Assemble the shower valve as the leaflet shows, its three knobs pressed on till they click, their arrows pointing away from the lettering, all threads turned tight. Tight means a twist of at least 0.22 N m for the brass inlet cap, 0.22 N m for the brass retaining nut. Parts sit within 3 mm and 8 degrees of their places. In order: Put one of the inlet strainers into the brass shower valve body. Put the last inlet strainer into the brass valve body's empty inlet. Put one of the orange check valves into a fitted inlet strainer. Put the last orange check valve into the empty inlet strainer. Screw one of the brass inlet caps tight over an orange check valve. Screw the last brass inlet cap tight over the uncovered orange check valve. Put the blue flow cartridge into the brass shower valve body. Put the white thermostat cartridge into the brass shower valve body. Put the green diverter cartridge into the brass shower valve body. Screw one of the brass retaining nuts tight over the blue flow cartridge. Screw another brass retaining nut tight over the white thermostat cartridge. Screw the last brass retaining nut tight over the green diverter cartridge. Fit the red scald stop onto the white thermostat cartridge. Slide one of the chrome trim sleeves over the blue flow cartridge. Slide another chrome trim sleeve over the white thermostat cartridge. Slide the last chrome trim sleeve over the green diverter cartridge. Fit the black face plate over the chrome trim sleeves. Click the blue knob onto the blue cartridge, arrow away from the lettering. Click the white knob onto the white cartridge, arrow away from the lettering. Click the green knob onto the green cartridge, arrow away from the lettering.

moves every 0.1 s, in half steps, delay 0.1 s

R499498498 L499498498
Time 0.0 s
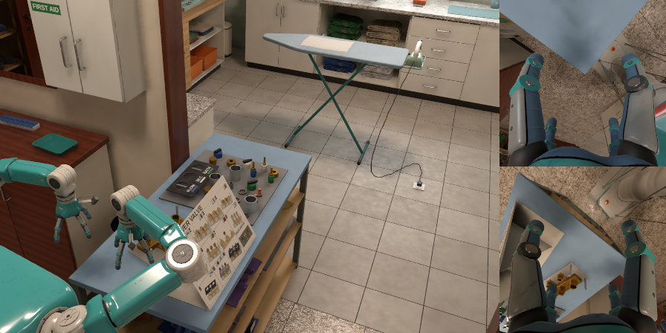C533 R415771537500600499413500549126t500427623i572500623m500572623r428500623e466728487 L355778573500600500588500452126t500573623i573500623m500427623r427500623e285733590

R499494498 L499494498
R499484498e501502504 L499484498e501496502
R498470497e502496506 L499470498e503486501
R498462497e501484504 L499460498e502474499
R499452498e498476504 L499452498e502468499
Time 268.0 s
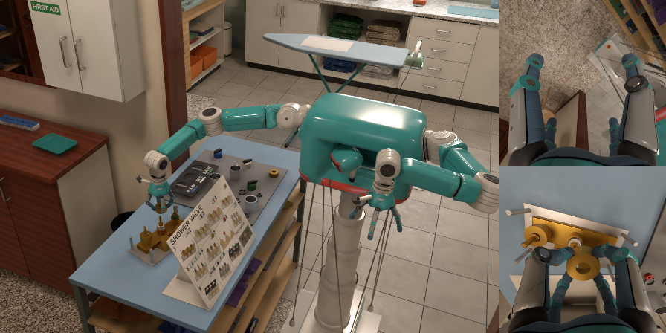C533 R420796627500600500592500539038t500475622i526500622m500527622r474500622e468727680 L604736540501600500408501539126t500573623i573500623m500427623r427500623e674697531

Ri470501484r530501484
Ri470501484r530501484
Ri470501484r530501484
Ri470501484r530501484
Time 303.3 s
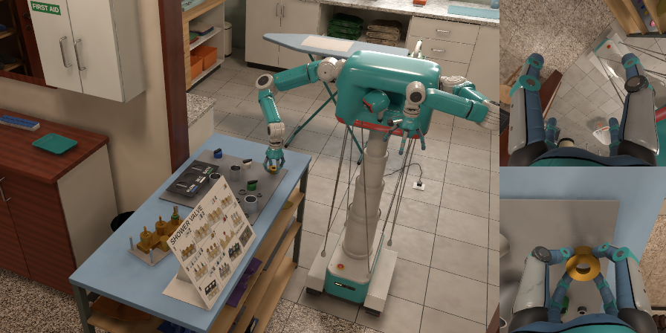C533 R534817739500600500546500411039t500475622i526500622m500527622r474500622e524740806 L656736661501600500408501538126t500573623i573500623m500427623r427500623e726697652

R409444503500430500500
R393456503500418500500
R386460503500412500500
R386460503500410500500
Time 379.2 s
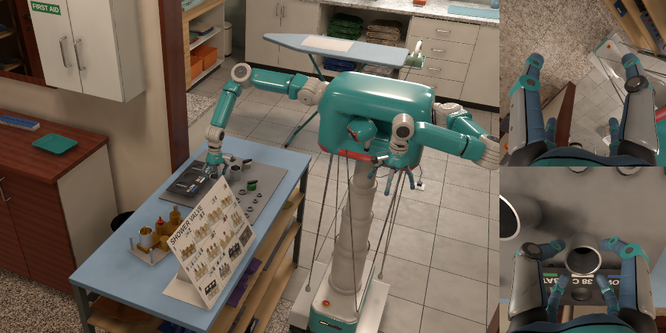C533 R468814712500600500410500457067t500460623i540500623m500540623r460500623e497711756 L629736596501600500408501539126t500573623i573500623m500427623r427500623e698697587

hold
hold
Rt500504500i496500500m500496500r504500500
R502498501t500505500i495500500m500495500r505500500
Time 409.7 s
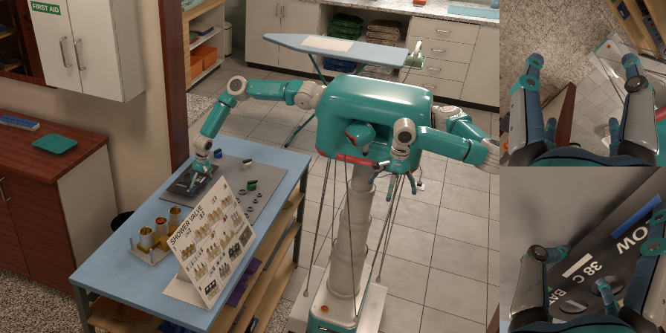C533 R450827717493600504408492538046t500471622i598500606m500530623r403500608e493721748 L628736588501600500407501536126t500573623i573500623m500427623r427500623e698697581

hold
R501488503
R499472502
R496444499
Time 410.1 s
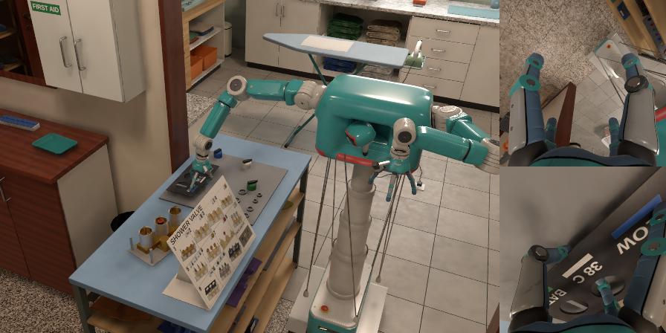C533 R451826718493600503408493538045t500471622i598500606m500530623r403500607e493719748 L628736588501600500407501536126t500573623i573500623m500427623r427500623e698697581

R500424500
R500406500
R500402494
R498418468498502499500
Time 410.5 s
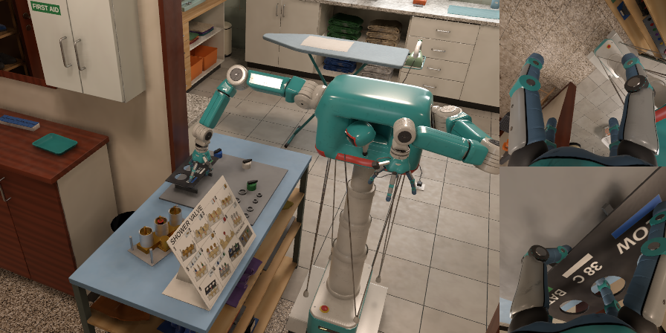C533 R450809718493600503408492538045t500471622i598500606m500530623r403500607e493698744 L628736588501600500407501536126t500573623i573500623m500427623r427500623e698697581

R494440441499506497500
R488464420499512497500
R486484409497514497500
R488496403497512497500
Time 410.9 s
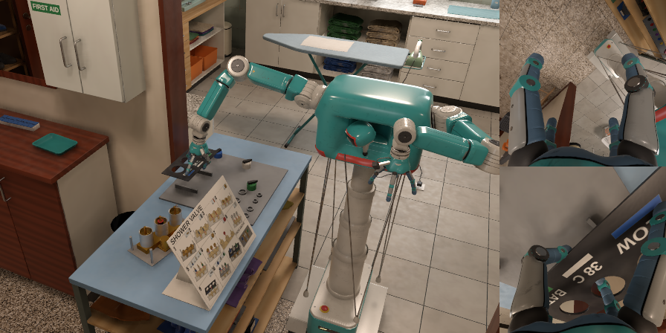C533 R449799704495600502410494543045t500471622i598500606m500530623r403500607e492702743 L628736588501600500407501536126t500573623i573500623m500427623r427500623e698697581

R488496401499512497500
R488494401499512497500
R489494399497512497500
R488494401497512497500
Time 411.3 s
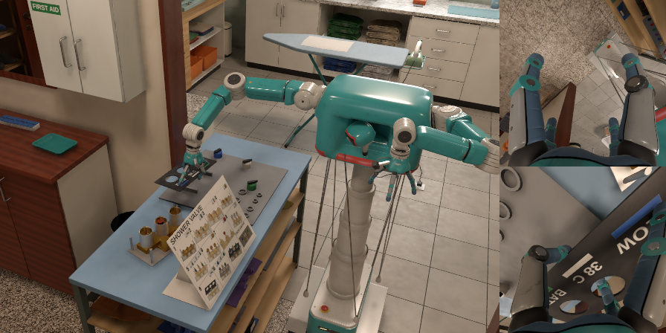C533 R446798682498600501414497551045t500471622i598500606m500530623r403500607e488720733 L628736588501600500407501536126t500573623i573500623m500427623r427500623e698697581

R489494406499512497500
R492494422499510497500
R495494444498506499500
R496494473
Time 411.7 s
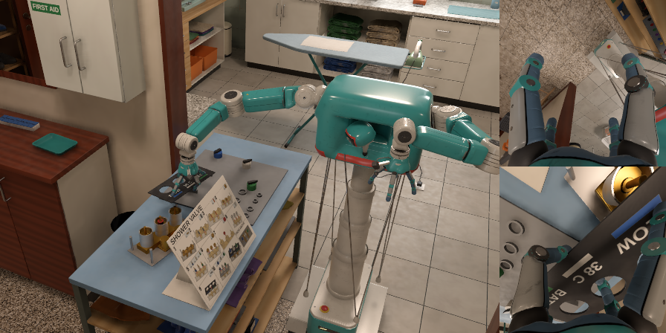C533 R444798663500600500419500558045t500471622i599500606m500530623r403500607e487729718 L628736588501600500407501536126t500573623i573500623m500427623r427500623e698697581

R498494493499502502500
hold
hold
hold
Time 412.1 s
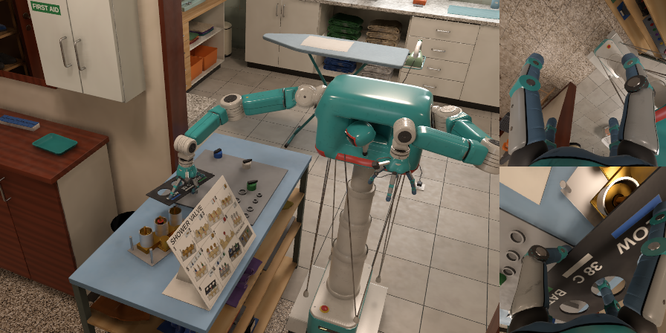C533 R443798661500600500419500559045t500471622i598500606m500530623r403500607e487729717 L628736588501600500407501536126t500573623i573500623m500427623r427500623e698697581

R501496503 B508500500
B521500500
B535500499
B546500499
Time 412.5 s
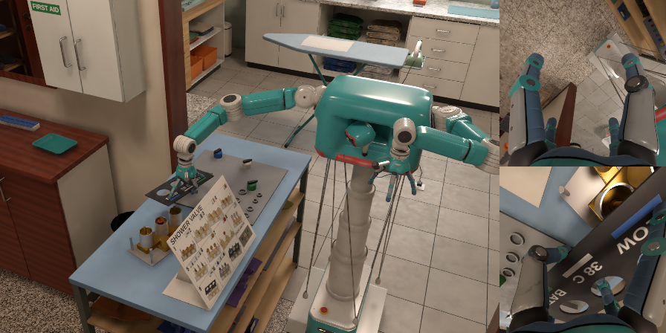C533 R441797656500600500419500559045t500471622i598500606m500530623r403500607e484729709 L626736584500600499407501536126t500573623i573500623m500427623r427500623e695697573

B553500498
B557500498
B557500498
B552500498
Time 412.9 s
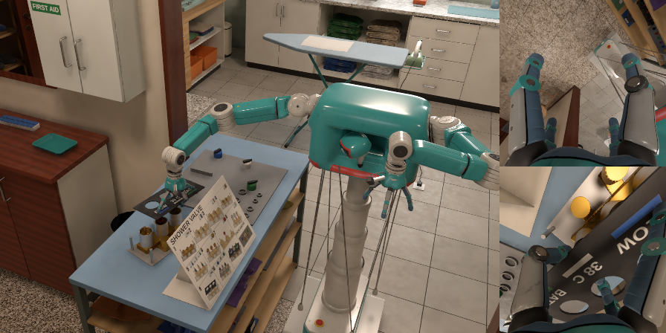C533 R433798634500600500419500559045t500471622i598500606m500530623r403500607e475729687 L617736561501600500407501536126t500573623i573500623m500427623r427500623e686697551

B543500498
B531500498
B515499498
hold
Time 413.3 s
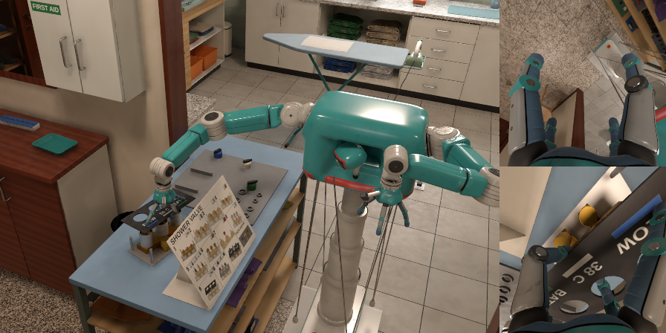C533 R426798619500600500419500559045t500471622i599500606m500530623r403500607e470729676 L610736545501600500407501537126t500573623i573500623m500427623r427500623e681697538

hold
hold
hold
hold
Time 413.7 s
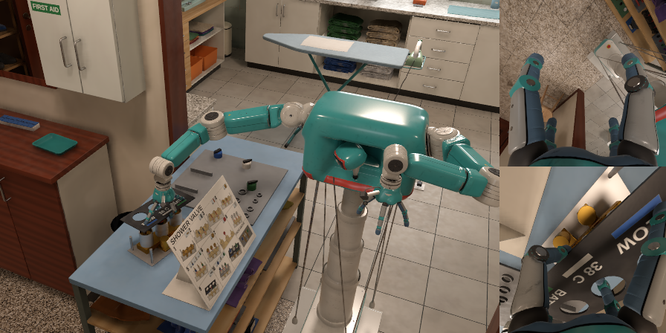C533 R426798619500600500420500559045t500471622i598500606m500530623r403500607e470729675 L611736546501600500407501537126t500573623i573500623m500427623r427500623e680697538

hold
R515498492501500503500 B500500500
R531502476504500506500
R541510463508500507500
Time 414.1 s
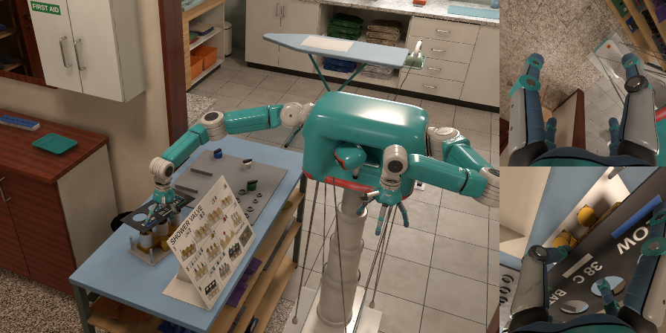C533 R428798618499600501420499559045t500471622i599500606m500530623r403500607e470730675 L611736546501600500407501537126t500573623i573500623m500427623r427500623e680697538

R541514465508500507500
R528520480
R513524494501498503500
R502522501
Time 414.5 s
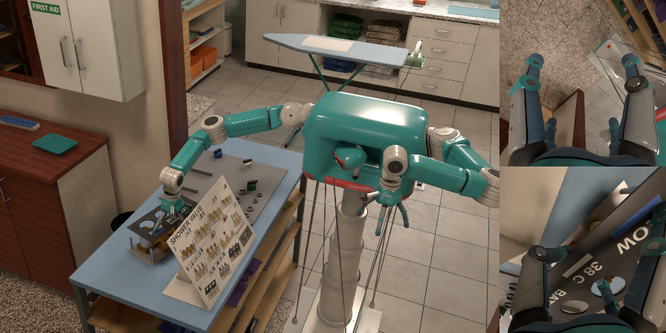C533 R435803612495600505420493559045t500471622i599500606m500530623r403500607e471733672 L611736546501600500407501537126t500573623i573500623m500427623r427500623e681697538

R502520501t500521492m500469484r506500505
R501520503
R501522503
R499522502t500521491m500471485r505500504
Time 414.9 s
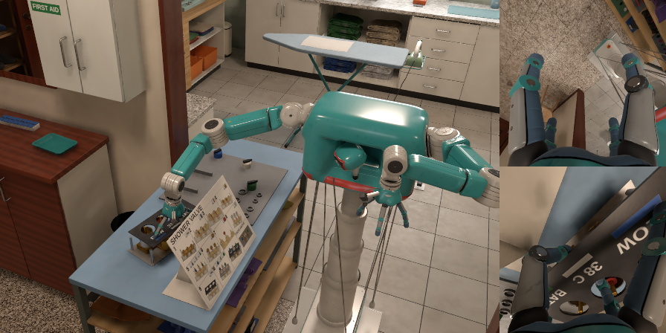C533 R435808612495600505419493558044t500471623i598500606m500529622r402500607e472736671 L611736546501600500407501537126t500573623i573500623m500427623r427500623e681697538

R499520502t500519492m500473487
R502510501t500518493m500475488
Rt500517493m500476488
Rm500477489
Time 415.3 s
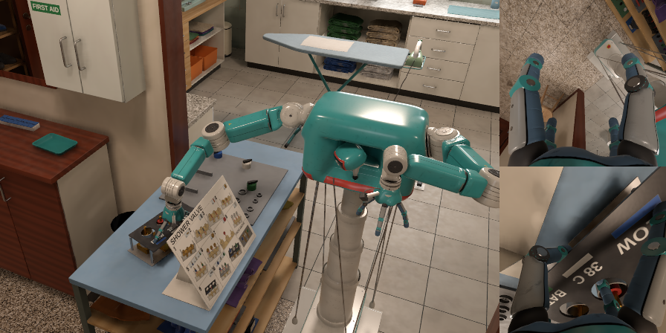C533 R435812612495600505419493559044t500471623i598500606m500528622r402500607e473738670 L611736546501600500407501537126t500573623i573500623m500427623r427500623e680697538

Rm500478490
Rt500513495i497500503m500483493r504500503
R499496502504500506500t500504499i498500501m500494498r501500501
R497494503506500513500t500499500i499500500m500501500r499500500
R497490503508500515500t500498500i500500501m500501500
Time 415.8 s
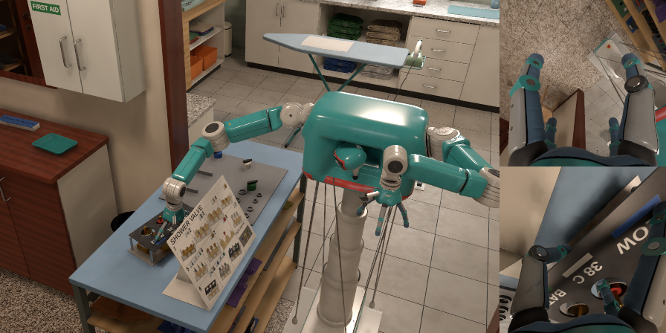C533 R435812612492599507420489558047t500469623i598500607m500530623r402500606e473738670 L611736546501600500407501537126t500573623i573500623m500427623r427500623e680697538

R499490504510500514500t500500499m500499500r501500501
R501492503510500514500t500500499i501500499m500499499
R500492500510500514500t500495499m500504499
R497494503509500511500t500493500i499500501m500506499r501500501
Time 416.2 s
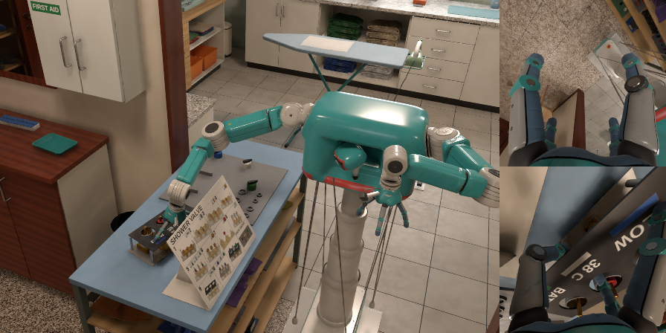C533 R434811613481597514421476557053t500466623i598500607m500533623r402500607e472737669 L611736546501600500407501537126t500573623i573500623m500427623r427500623e680697538

R496494505504500508500t500494500i499500501m500507500r501500501
R493496508t500497500m500504500
R490498511t500500501i499500501r501500501
R488498511502502501500t500502500m500502501
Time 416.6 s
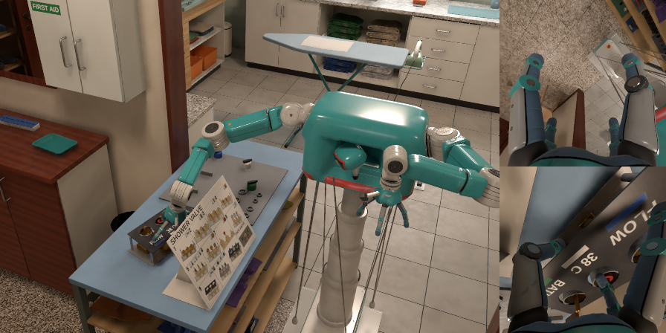C533 R433810614477596516422471556063t500459623i597500607m500535622r403500608e472737669 L611736546500600500407500537126t500573623i573500623m500427623r427500623e680697538

R488500511
R491500510m500507502
Rt500502500m500510502
Rm500512503
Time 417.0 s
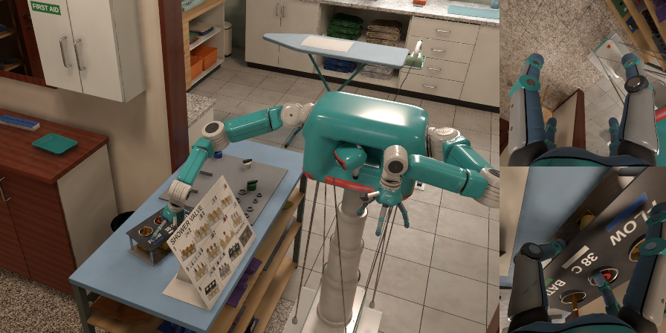C533 R432810614476596517423471557057t500461623i597500608m500531622r403500608e472737668 L611736546500600500407500537126t500573623i573500623m500427623r427500623e680697538

Rt500502500m500514503
Rm500516503
R493502508m500517503
R490502511t500502500m500518503
Rm500520503
R491502510500500500500m500522502
Rm500524502
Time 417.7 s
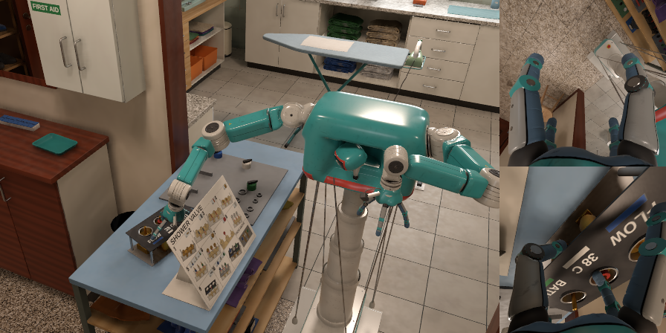C533 R432810614476596517423471557055t500462623i597500608m500531622r403500608e472736668 L611736546500600500407500537126t500573623i573500623m500427623r427500623e680697538

Rm500526502
Rm500527502
R495502509t500501499m500508499
Rm500506499
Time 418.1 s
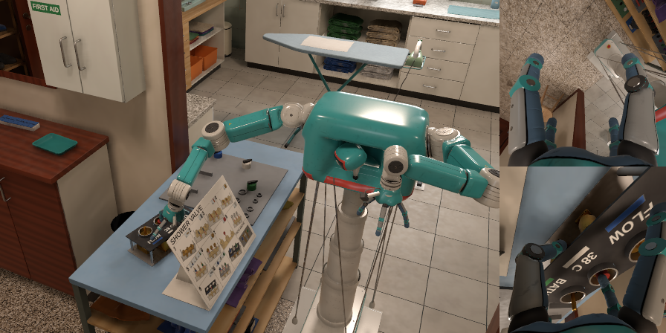C533 R431810614476596517423470556069t500462623i597500608m500544625r403500608e472736669 L611736545500600500407500537126t500573623i573500623m500427623r427500623e680697538

R492502512m500504499
R492502512m500505500
R492502512t500501500m500504500
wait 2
R501496504499500497500m500505500
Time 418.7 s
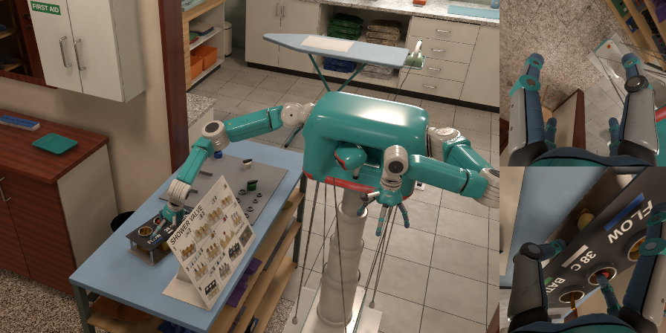C533 R431810615476595517423470556066t500460623i597500608m500540624r403500608e472736669 L611736546500600500407500537126t500573623i573500623m500427623r427500623e680697538

R508484501496500492500t500503500
R504458501484500478500m500503500
R496436511475500467500t500501500m500499499
R491440548477490467500t500499500m500496499
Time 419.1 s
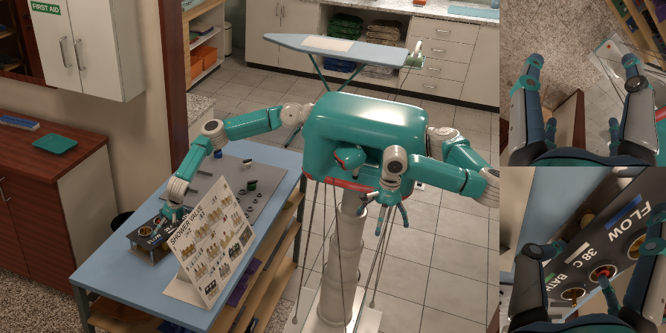C533 R432804615486598510420482558068t500463623i597500608m500544624r403500608e471732673 L611736546501600500407501537126t500573623i573500623m500427623r427500623e680697538

R492458584485476476500m500496500e497442581
R494478609492468487500m500497500e504440590
R497492619497466497500e510442585
R500500622500464500500e515432576
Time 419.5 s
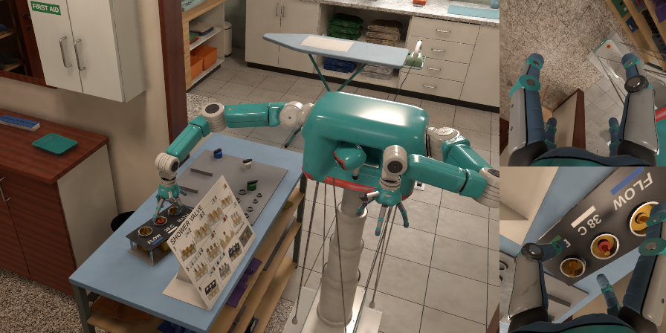C533 R430797633500600500410500543065t500462623i597500608m500540623r403500608e472719692 L611736546501600500407501537126t500573623i573500623m500427623r427500623e680697538

R500504622500462500500m500499500e518428561 Le500500500
R498502621500464500500
R501502620503464499500
R502504616503464499500
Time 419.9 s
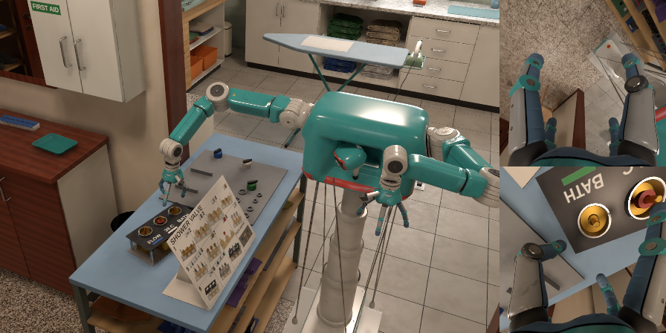C533 R430798659499600499402500518064t500462623i597500608m500539623r403500608e475703702 L611736546501600500407501537126t500573623i573500623m500427623r427500623e680697538

R500504611500466500500e509434490
R500502590500474500500e503448478
R499500561502482501500e500470481
R500498532
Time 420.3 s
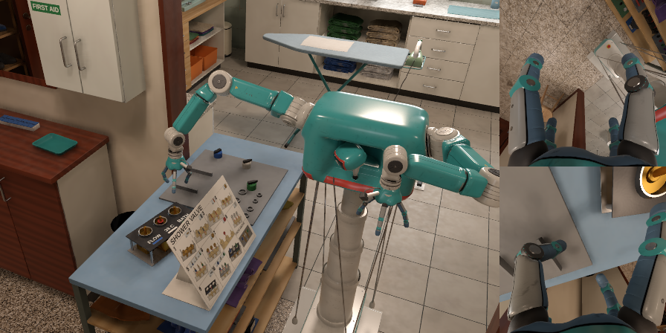C533 R430799680500600499400500496064t500462623i597500608m500539623r403500608e477692699 L611736546501600500407501537126t500573623i573500623m500427623r427500623e681697538

R500496513500496500500
R503498505
hold
hold
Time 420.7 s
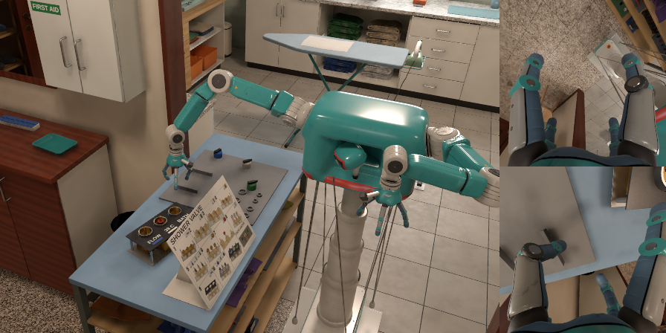C533 R430799683499600500400499493064t500462623i597500608m500539623r403500608e477692698 L611736546501600500407501537126t500573623i573500623m500427623r427500623e681697538

hold
hold
R504500501
hold
